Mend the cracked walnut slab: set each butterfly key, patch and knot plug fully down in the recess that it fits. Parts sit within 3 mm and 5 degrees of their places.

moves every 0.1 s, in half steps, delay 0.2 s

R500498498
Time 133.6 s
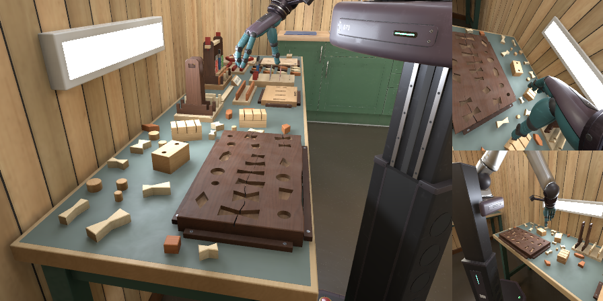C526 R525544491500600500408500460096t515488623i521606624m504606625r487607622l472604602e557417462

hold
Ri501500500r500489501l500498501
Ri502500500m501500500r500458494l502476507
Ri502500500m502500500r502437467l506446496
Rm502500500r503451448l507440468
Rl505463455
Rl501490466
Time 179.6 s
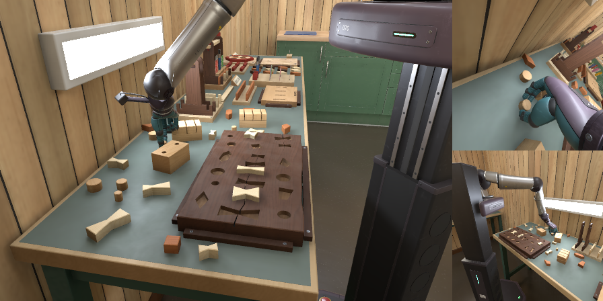C526 R451602477500600500485500599023t515528624i523566625m506566625r490540566l479539559e516485463

Rt500507499i500499500m500498499r500500497l500500497
Rt500505499m500498499
Ri500498499m500497499r500500497
Rt500505499i500497499m500495499r500500497l500500498
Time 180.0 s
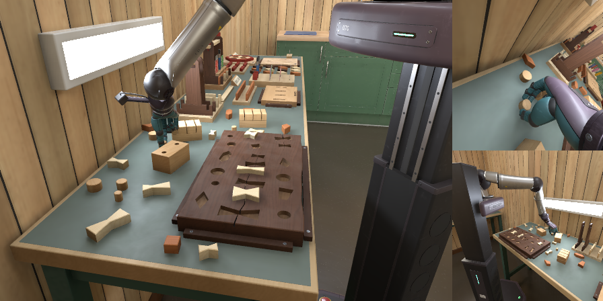C526 R451602477500600500485500599021t515530624i524565625m506566625r490540564l479539558e516485463

Rt500506498r500500497l501501498
Rt500507498r500500497l501501498
Rt500508498i499497499m500495498r500500497l500501498
Rr500501497l500500498
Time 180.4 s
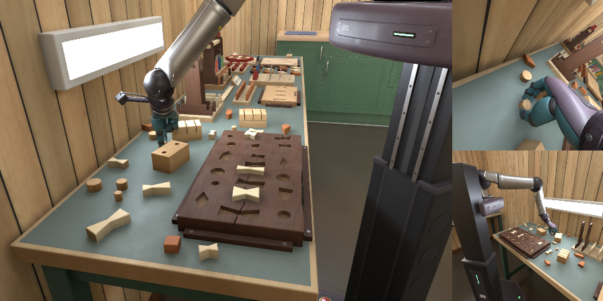C526 R451602477500600500485500599020t515530624i524564625m506565625r490540561l479540555e516485463

Rl500500498
R504488499
R504470499t501509498i500497500r499501499l500501499
R513444497
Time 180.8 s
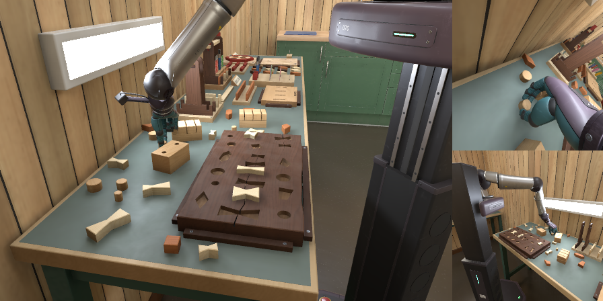C526 R451602477500600500485500599020t515530624i523564625m507565625r491541557l479540552e516485463

R529418493
R555410485t500508498r500502499l500501499e539416535
R588420477
R617444470t500509498i499496499m499494498
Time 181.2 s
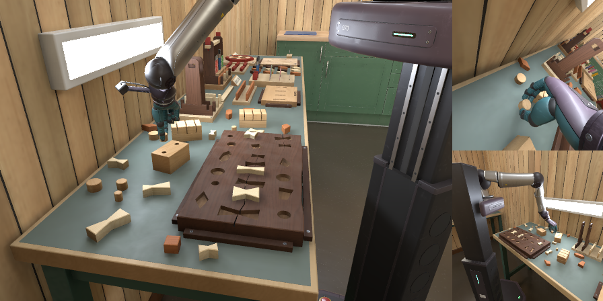C526 R453593477500600500485500599020t516530624i524564625m507565625r490541557l478541552e517478465

R635466467t500510498
R641484464t500511497e552458530
R644494463e554470530
R641502464t500510497e552484530
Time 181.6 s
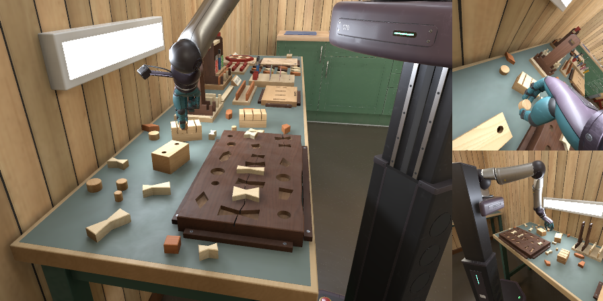C526 R471584472500600500485500599019t516530624i523564625m506565625r490543556l478542551e526465471

R638506463t500507498i500497499m500495498e547494527
R618512468t500506498m500496498
R591518474t499505499i500498500m500496499
R560522484t499506499l500499501
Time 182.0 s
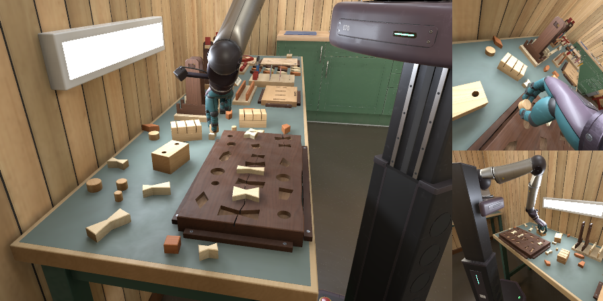C526 R494584466500600500485500599019t516530624i524564625m506565625r490543556l478542551e534461476

R532522490t500508498i499497499
R514516495m500495498
Rt500507498i500497499l501500500
Rr500500501
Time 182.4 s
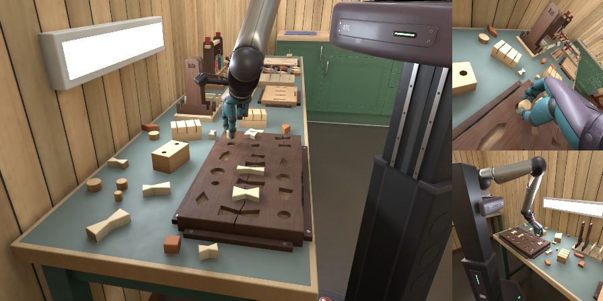C526 R504588464500600500485500599020t515530624i523564625m506565625r490543556l478541552e537463478

hold
Rt500508498
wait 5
R500508500
R500514500
R500520498
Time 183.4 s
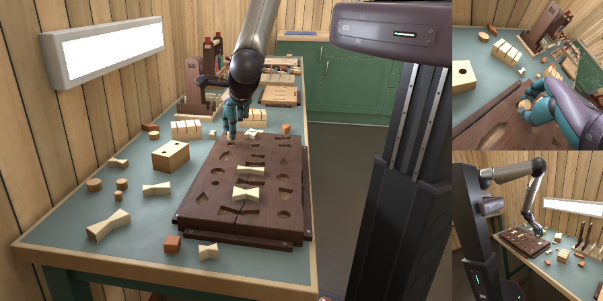C526 R504588464500600500485500599019t515530624i524564625m506565625r490543557l478541552e537464478

R500518498
R500516498
R500512500
R502510499
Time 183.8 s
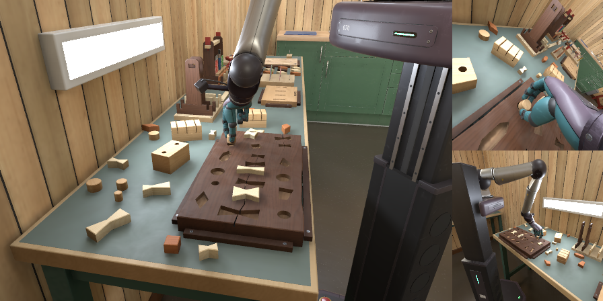C526 R504591464500600500485500599019t515530624i524564625m506565625r490543557l478541552e536466478

R502508499
hold
hold
Rt501509498i499496499m500494498r500500499
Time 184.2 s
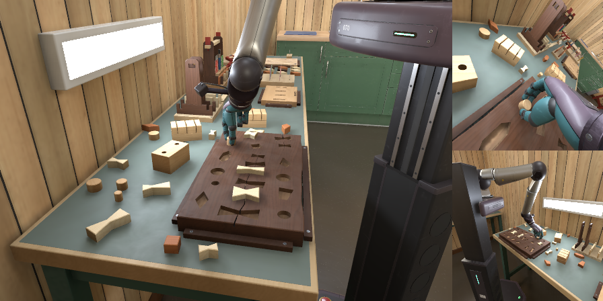C526 R504593464500600500485500599019t515530624i524564625m506565625r490543557l478541552e536468478

Rt502510498
Rt502511497m500493498
hold
Rt501510498l500500499
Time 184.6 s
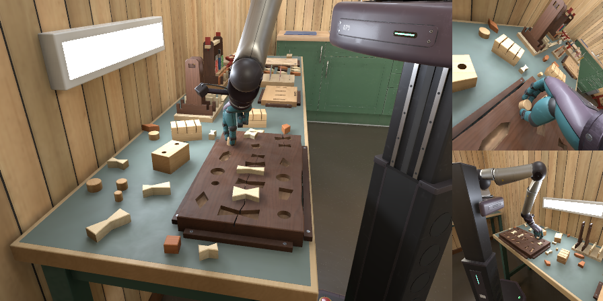C526 R504593464500600500485500599019t515530624i524563625m506565625r490543556l478541552e536468478

Rt501509498m500494498
R500502498
R500504498t501508498i499497499m501495498
hold
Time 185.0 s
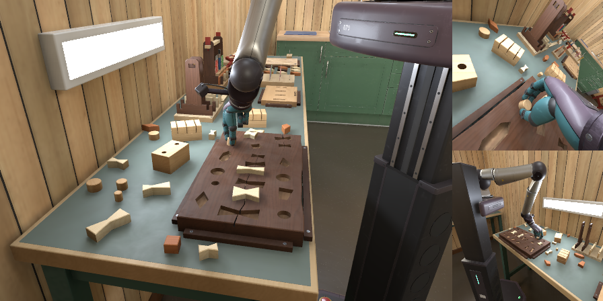C526 R504593464500600500485500599019t515530624i524563625m506565625r490543556l478541551e536468478

R500504498t501507498l500500501e503508503
Rt500504499i500498499m500498499
Rt499500500i500499500m499500500l500500499
R500500498t500498500i500502500m499502500l500500499
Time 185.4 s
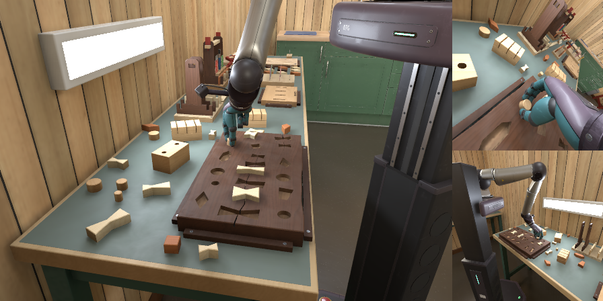C526 R504594464500600500485500599019t515530624i523564625m507565625r490543556l478541551e535469478

Rt500496500i500504500m500504500
Rt500494500i500507500m500506500r500499502l500500501
Ri500505500m500504500r500498504l501499503
Rm500502500r500499503l501498506
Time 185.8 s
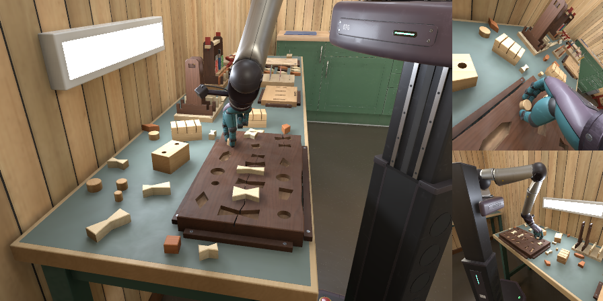C526 R504594464500600500485500599024t515527624i524566625m506567625r490543556l478541550e536469478

Rr500499506l501499504
Rt500498500i500502500m500501500
Rr500499505l500500502
R502498499r500500502
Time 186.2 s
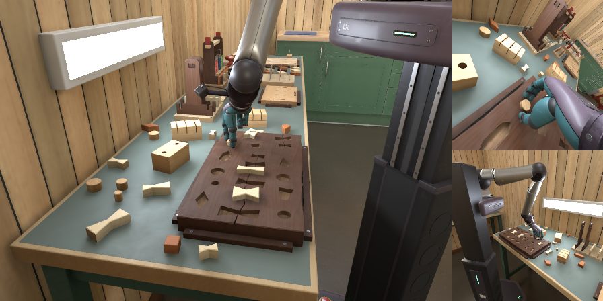C526 R504594464500600500485500599033t515523624i524571625m506571625r490541561l478540555e536469478

Rr500500502l500500502
Rl500500502
hold
hold
R493484504l501500501
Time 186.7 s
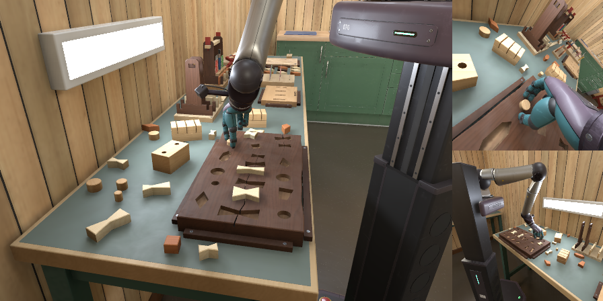C526 R504594464500600500485500599036t515521624i524572625m506572625r490540566l478540559e536469478

R480470513499500504500t500498500i500502500m500503500
R452462533500498508500
R426464553499496512500e512464501
R403472570498494514500e514476503
R393478578498494516500
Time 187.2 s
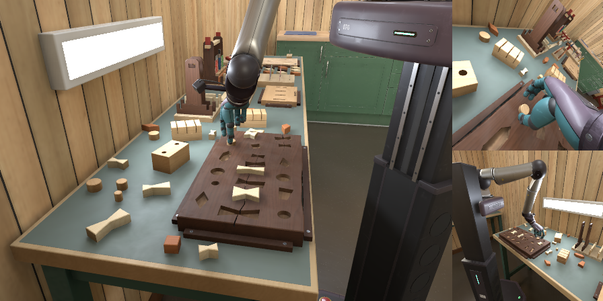C526 R501591466498600500485500599039t514520624i524574625m506574625r490540566l479540560e537466478

R388484583497494518500
R386486582497496518500e496506499
R386490582497496518500e490516498
R386492582496496515500e486524497
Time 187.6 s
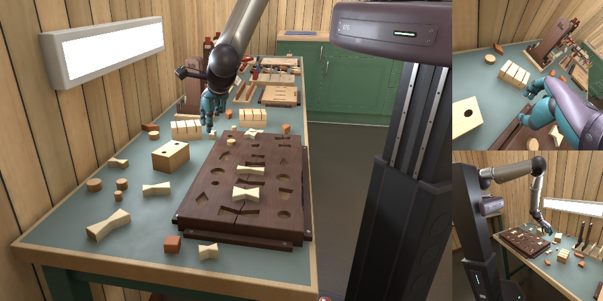C526 R484587478490600498482500598040t514519624i524574625m506575625r490540566l479540560e538463478

R386494582498494516500
R386496582498494516500
R386498582498494516500
R388502583498496516500e465558483
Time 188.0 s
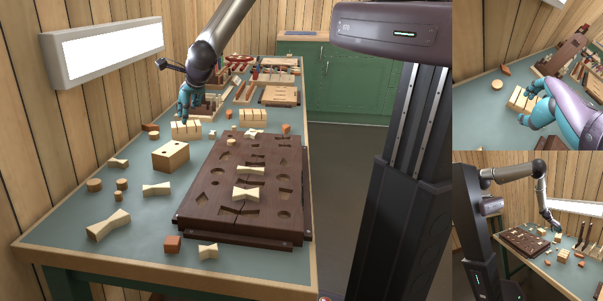C526 R464586492482598496479500598040t514519624i524574625m506575625r490540566l479540560e535466477

R390508581498496516500
R398516575498496514500
R423526559499496512500
R449534537
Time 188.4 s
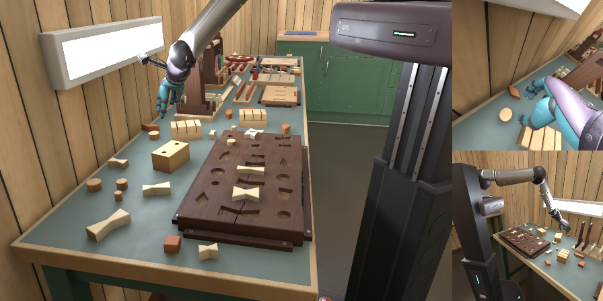C526 R445586505473596493476500597040t514519624i524574625m506575625r490540566l479540560e529474475

R475532518
R490524506
R498512500
R502506499
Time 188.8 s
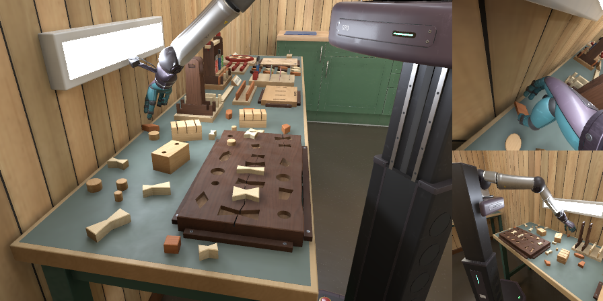C526 R434591513469595492474500597040t514519624i524574625m506575625r490540566l479540560e524486470

hold
hold
hold
R502512500
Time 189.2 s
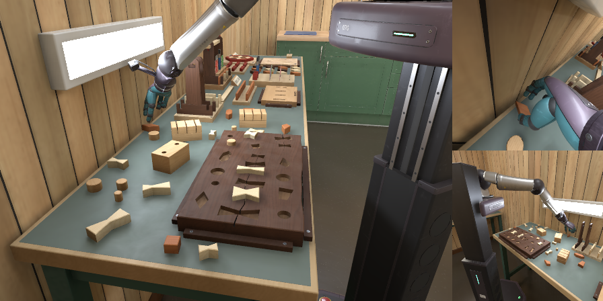C526 R434593514469595492474499597040t514519624i524574625m506575625r490540566l479540560e524488470

R504526501500502500500t501501500i500501500
R504540501t501506499i500499500m500497499r500500499l500500499
R504542499t500504500i500496500m500495500r499500500l500499500
R502534499t500503500
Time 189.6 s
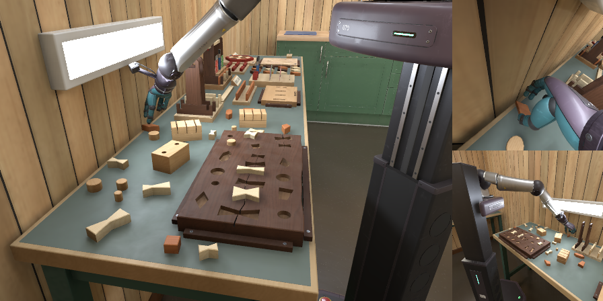C526 R434596514469595492475500597040t515520624i524575625m506575625r490540566l479540560e523490469

R502524499t500498500i500499500m500501500
R502514499t500505499i500499500m500498499r500500499
Rt500501500i500498500m500499500r501500500
Rt500504500m500497500
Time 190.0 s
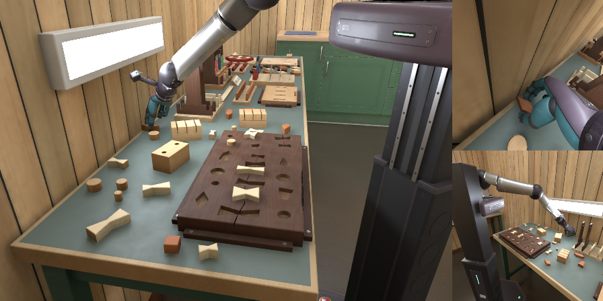C526 R434601514469595492475500597033t515523624i524571625m506571625r490540566l479539560e523496467

Rt500502501i500497501m500497501
Rt500503500i500496500m500496500
Ri500495500m500496500
Rt500504499i500498499m500497499
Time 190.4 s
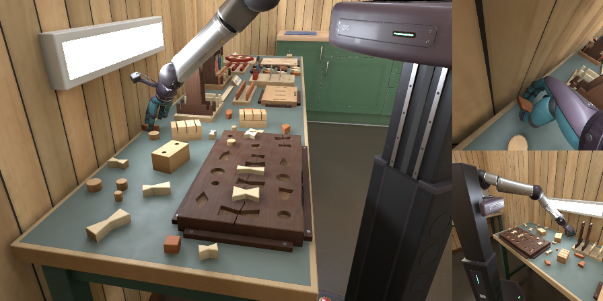C526 R434602514469595493475499597026t515527624i524568626m506568625r491540566l479539560e522497466

Rt501510498i499496499m500496499r499500498l500501498
Rt501516495i499494498m500494497r500500497l501500497
Rt501515496r500500497l501500497
Ri499493498m500493497r500500497l501501497
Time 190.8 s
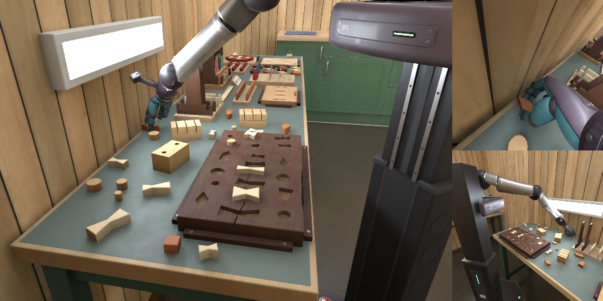C526 R434602514469595493475499597022t515529624i523566625m506566625r490540565l479539558e522497466

Ri499492498r500500497l501500497
Rr500500497l500500498
Rr500500497l500500498
hold
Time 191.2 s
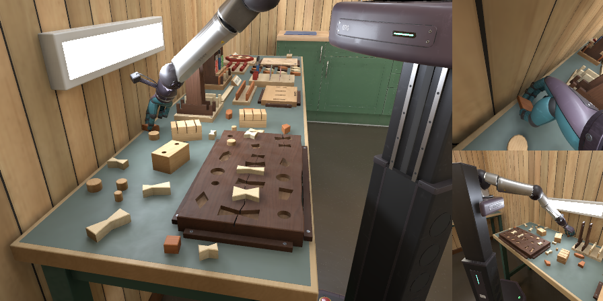C526 R434602514469595493475499597021t515530624i523566625m506566625r490540561l479539555e522497466

Ri499493498r500501498l500501498
R503488497
R503472495500498502500
R509452482500490502500r499501499l500501499
R521436460500476500500e531414541
